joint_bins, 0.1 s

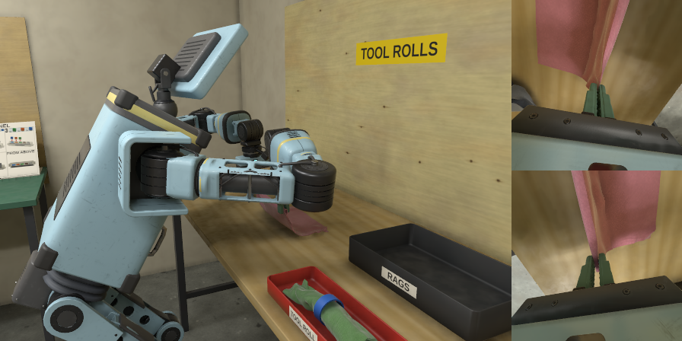R joints 115 34 -79 118 85 -98 -7, 443 -116 96, 7 1 -100, 100 0 7, 10. L joints 126 36 -92 117 91 -89 -10, 452 124 96, 6 0 -100, -100 2 -6, 3. Torso joints 350. Base. Camera -80 -1161 501, 37 90 -24, 92 -39 -2

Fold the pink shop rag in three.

125 129 125 135 120 130 134 13 125 130 125 136 119 131 135 13 128 128 128 128
